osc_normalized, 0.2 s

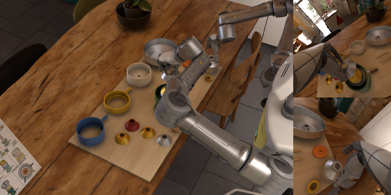R 375 -644 129, 0 0 -100, 42 -91 0, 104, tips 9 -11 133, 25 111 135, 7 113 135, -11 44 72. L 540 -286 275, -2 -8 -100, -97 25 0, 12, tips 16 -31 122, 18 -70 124, 7 -48 68, -11 -47 61. Base. Camera 314 924 1396, 18 -67 -72, -97 -25 -1

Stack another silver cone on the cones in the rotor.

[0.000, 0.000, 0.000, 0.000, 0.000, 0.000, -1.00, 0.000, 0.000, 0.000, 0.000, 0.000, 0.000, 0.000, 0.000, 0.000, 0.000, 0.000, 0.000, 0.000, -0.003, 0.001, -0.008, -0.002, 0.002, 1.00, 0.000, 0.000, 0.000, 0.000, 0.000, 0.000, 0.000, 0.000, 0.000, 0.000, 0.000, 0.000, 0.000, 0.000, 0.000]
